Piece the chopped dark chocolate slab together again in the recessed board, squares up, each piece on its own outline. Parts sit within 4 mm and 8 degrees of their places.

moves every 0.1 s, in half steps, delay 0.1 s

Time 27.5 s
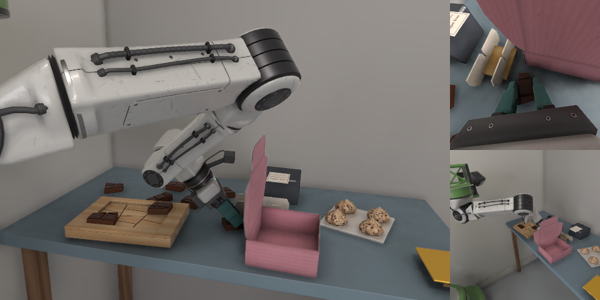C516 R512597445565575512519500402034e513506377

R464438501500508500500e486454508
R432426501500512502500
R400436504500516500500
R382458504500516500500e449488565
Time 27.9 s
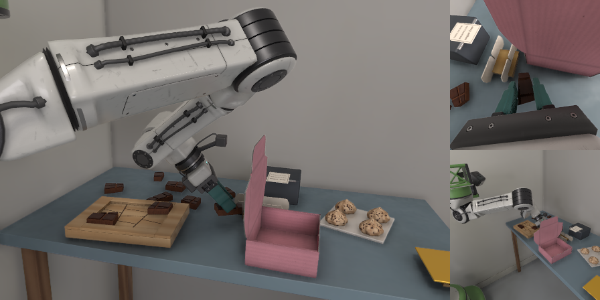C516 R507588445565576510515500401034e511499379

R370480506498516500500e441502575
R368490504498518500500e431510579
R368502504500518500500e425520579
R372508504500516500500e411506578
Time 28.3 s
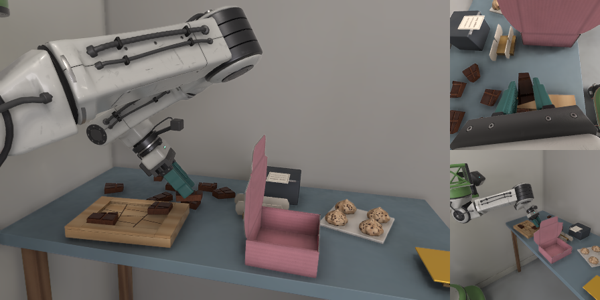C516 R479580445565576501502500400034e499498393

R384514504500516500500e407498570
R400518504500514500500e421510555
R432518501500510500500e447518537
R462514501
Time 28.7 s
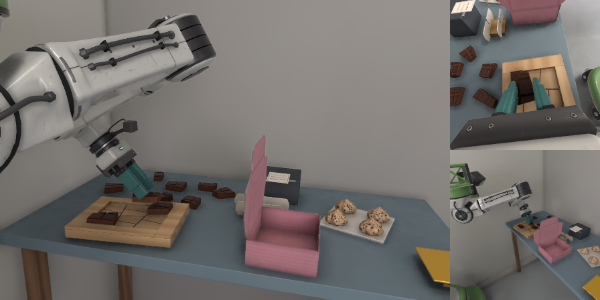C516 R455582446565575494491500400034e481500407

R484506500500502500500
R492502500
R496500500
hold
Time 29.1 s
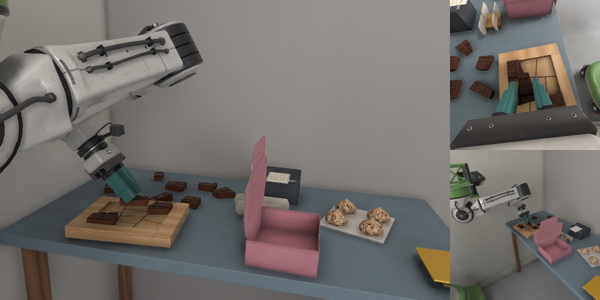C516 R449585446565575492488500401034e476502410

R500500500
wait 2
R500502500
R500504502
R500508502500498500500
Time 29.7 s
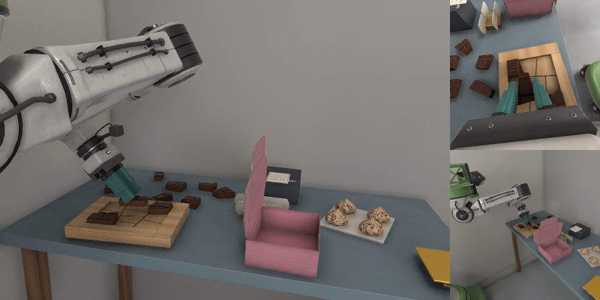C516 R449585446565575492488500401034e476502410

R500510500
R500510500
R502510500
R504510500
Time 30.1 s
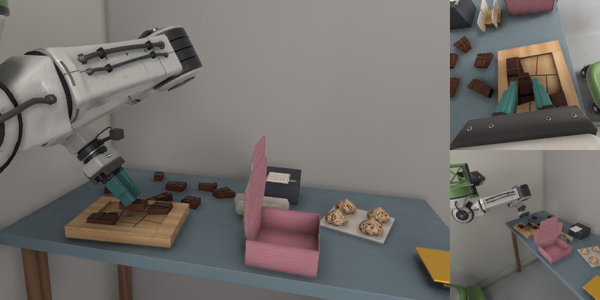C516 R449587446565575493489500401034e476504410

R504510498
R502508498
R502508498
R500508500
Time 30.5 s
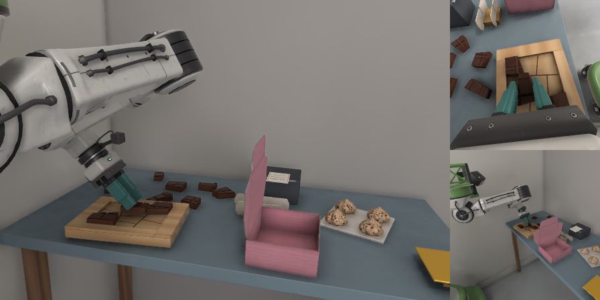C516 R450589446565575493489500401034e477505410

R500508500
R498506500
hold
R500500500
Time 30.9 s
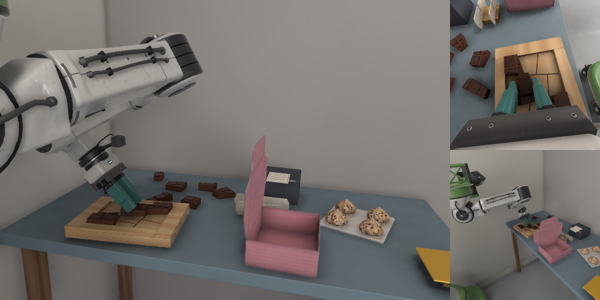C516 R450591446565575493489500401034e476506411

hold
hold
R500498500500500500510
R500498500500500500506
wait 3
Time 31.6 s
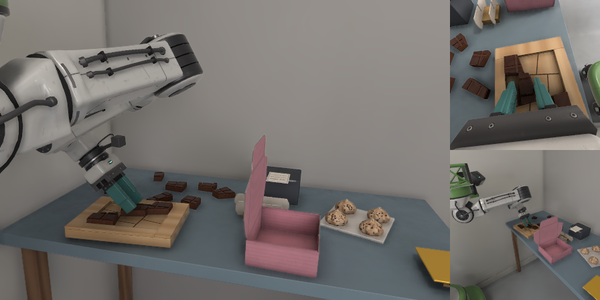C516 R450591446565575493489500401042e476506411

R500490500
R502480500
R508474510
R520476526498494504530e508480492
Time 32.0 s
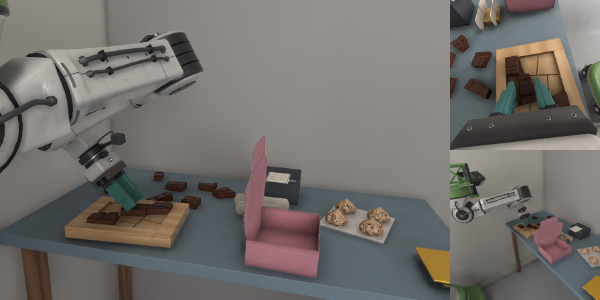C516 R450589446565575493489500401040e477505410

R543480557492472514500e528476480
R563486587488450524500
R574492605488434526500
R576498609490424524500e559502459
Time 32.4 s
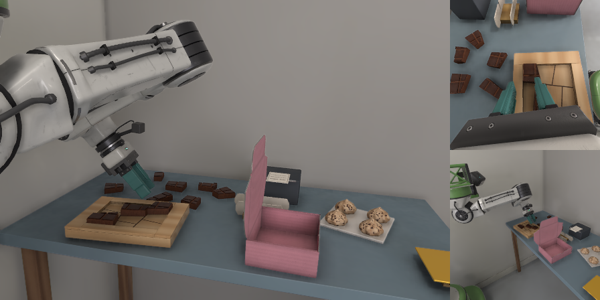C516 R458585457559581500508495400040e483501406

R578502611494420520500e553506461
R578504611498420518500e547514465
R578506611502418512500e540528473
R576508609508418508500e532534479
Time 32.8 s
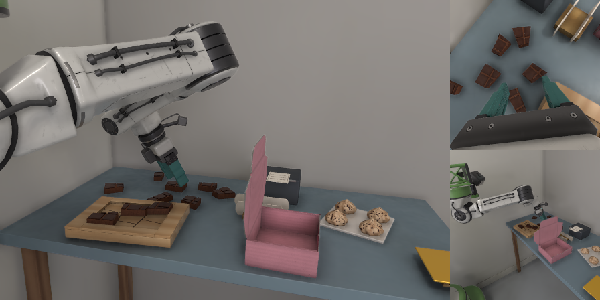C516 R471585478542589520553493416070e493503399

R570514601512426504500e522538486
R559516585512436500500
R541516559510454498500
R523510536508472498500
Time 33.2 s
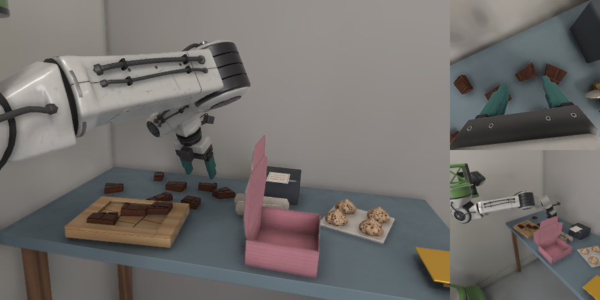C516 R487588501519589542592500460070e497510397

R508508516506486500500
R504504508
R502502502502498500500
R500500502
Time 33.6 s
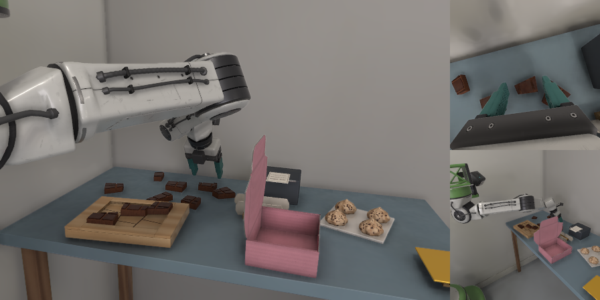C516 R491589506513587548596500473070e498514397

hold
hold
hold
R500510504
R500520510
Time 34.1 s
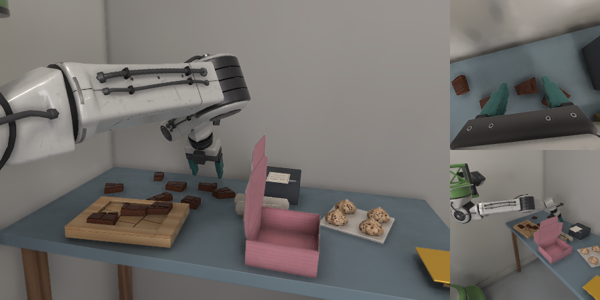C516 R491590506513586548596500473070e498514397

R500526512
R502522512
R502520508
R502514506
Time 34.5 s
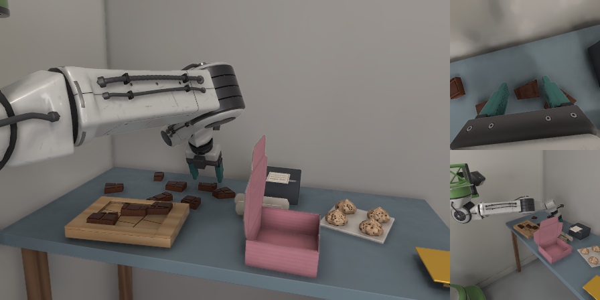C516 R491594509513587548596500473070e496518399

hold
R498502502500500500480
hold
hold
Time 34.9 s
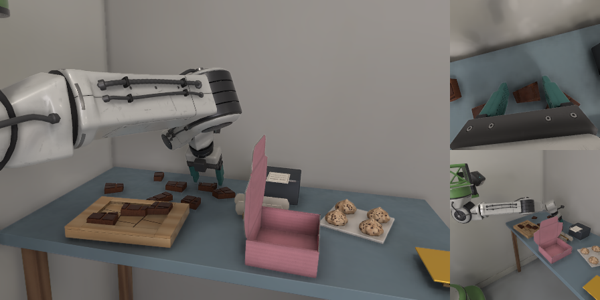C516 R491596510513587548596500473070e495520400

R500500500
hold
hold
hold
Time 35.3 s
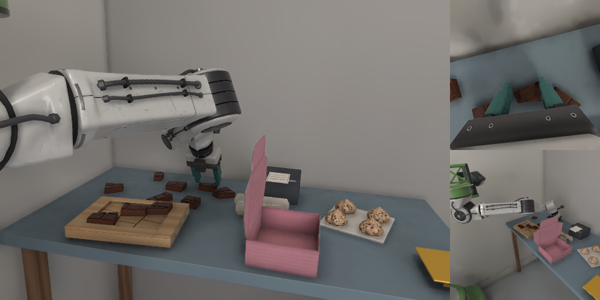C516 R491596510513587548596500473055e494520400

hold
R500496498500500500494
R498480496
R494460490
R479438466e526444476
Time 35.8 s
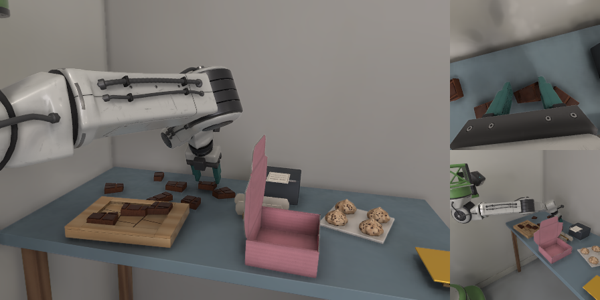C516 R490594509513586548596500473054e495519399

R463428437e537422459
R444440411e545430445
R434462395498500500500e543446441
R430478389e537458445
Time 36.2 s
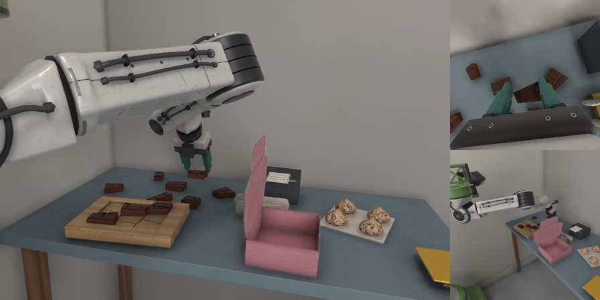C516 R482582495514586549596500473054e502506391

R428486387498498500500e531470451
R428496385e527478456
R428502385e523486462
R428508385e519496470
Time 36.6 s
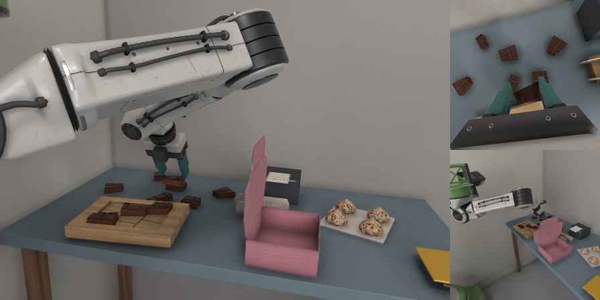C516 R468579471514586549597499474054e509499381

R428510389e512504482
R434516397e510512490
R444520411500498500500e504518498
R461518437e502518502
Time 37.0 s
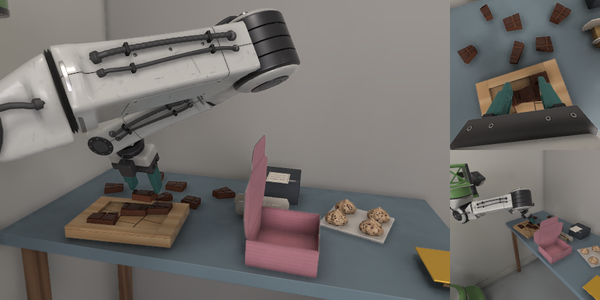C516 R455581451513586548597499474054e513500376

R475514462
R488508482498500502500
hold
hold
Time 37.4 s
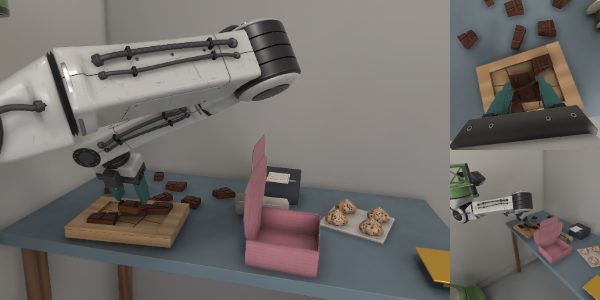C516 R450584442513587548597500475054e513503376

hold
R498502500
R498506500500498500500
R498508500
R500510500
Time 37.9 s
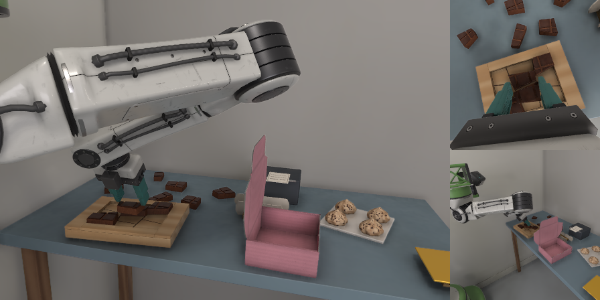C516 R449585442512587548597500476054e513503377

R498510502
R496510504
R496508504
R496510502
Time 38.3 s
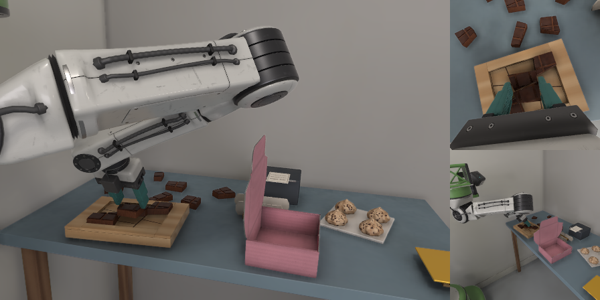C516 R449587442512587548597500476054e513505378

R498510502
R498508500
R500506500
hold
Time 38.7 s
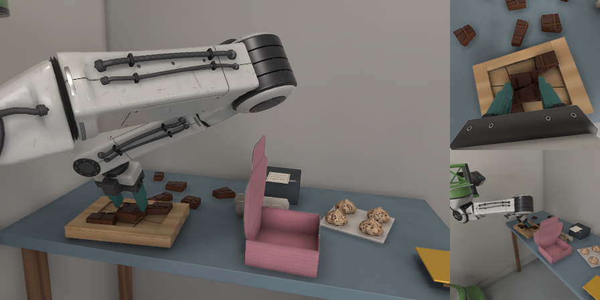C516 R448589443512587548597500476054e513507378

hold
hold
R500500500500500500510
R500500500500500500506
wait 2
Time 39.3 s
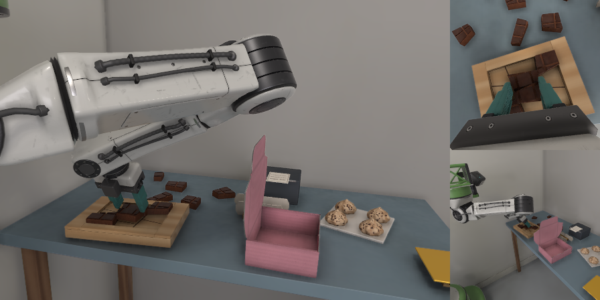C516 R448590443512587548597500476054e513508379

R500494498
R500486498
R502478504
R504474514
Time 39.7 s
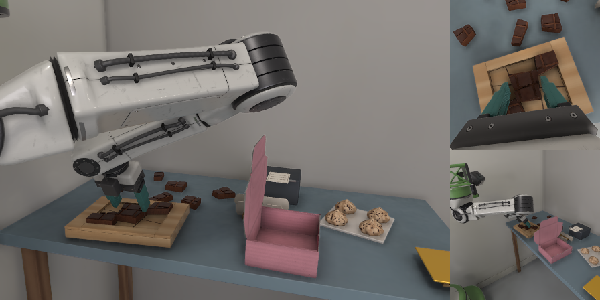C516 R448589443512587548597500476064e513507378

R509476530496504502482
R515486554486514510500
R521496574476522516500
R523502580470528521500
